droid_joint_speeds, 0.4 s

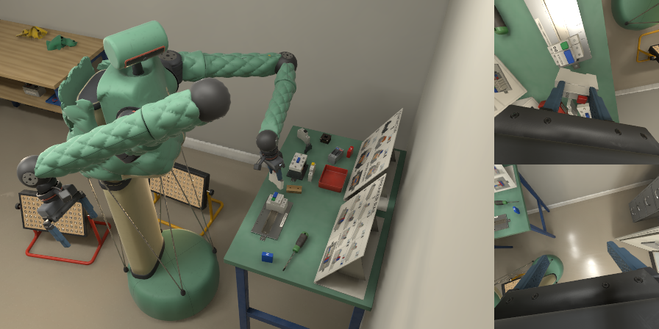R joints 131 16 60 138 -112 -92 31, 104 -661 520, 41 -15 -90, -22 -97 6, 110. L joints 82 29 -96 123 -111 93 -39, 592 -6 168, 17 11 -98, -71 71 -4, 44. Torso joints 796. Base. Camera 748 -1362 1534, -15 71 -69, 98 18 -3

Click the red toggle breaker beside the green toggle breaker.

[0.00, 0.00, 0.00, 0.00, 0.00, 0.00, 0.00, 0.00, -0.06, -0.35, 0.06, -0.27, 0.16, 0.26, 0.73, 0.69, 0.000, 0.000, 0.000, 0.000]
